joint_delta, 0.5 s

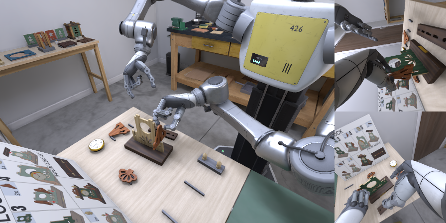R joints 98 93 -111 117 -88 27 -90, 549 -263 205, 5 72 -69, 83 -41 -37, 49, tips 11 6 134, 16 96 136, 7 48 80, -11 43 71. L joints 61 20 -88 114 -16 -85 27, 578 -107 142, 85 25 -45, -35 92 -14, 6, tips 17 -34 122, 18 -67 124, 7 -46 77, -11 -45 68. Torso joints 745. Base. Camera 817 249 539, -47 -63 -61, -79 62 -2

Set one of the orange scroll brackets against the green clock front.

R499499500500498499502501t500500500i500500500m500500500r500501500 L525492521528530458481501t500500500i500500500m499499503r500501503 T501 B500500500
